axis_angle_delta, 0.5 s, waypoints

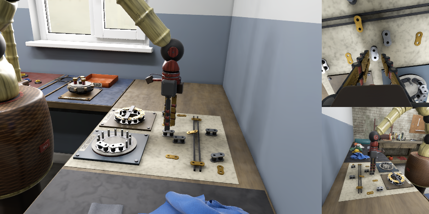R 665 114 859, 0 -1 -100, -6 -100 1, 35. Base. Camera 749 -735 1261, -13 92 -37, 99 15 4

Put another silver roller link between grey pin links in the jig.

position: 0.3 0.3 -0.9; rotation: 0.03 -0.05 1.00 5.9
